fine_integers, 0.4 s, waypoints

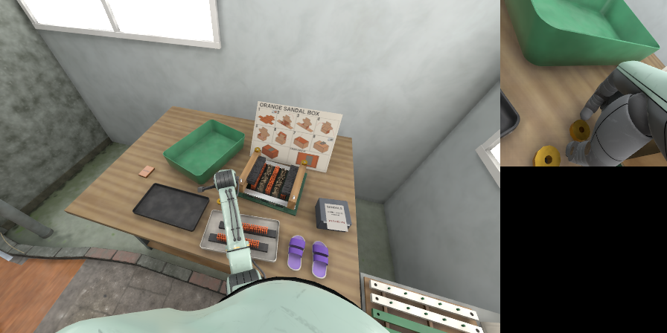R 539 405 19, 0 0 -100, 84 55 0, 23, tips 19 27 148, 20 85 150, 8 53 81, -13 49 72. Base. Head 28 48. Camera 100 37 811, 59 31 -74, 47 -88 0
53899,40468,1889,-14948,-27589,-38,2255,1934,2730,14848,1960,8523,14956,841,5267,8125,-1336,4940,7194,0,0,0,4878,8366

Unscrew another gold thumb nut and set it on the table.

53932,40486,5471,-14948,-27588,-30,2332,1948,2631,14845,1923,8566,14960,840,5218,8841,-1336,4896,7941,-8,0,-3,4874,8367
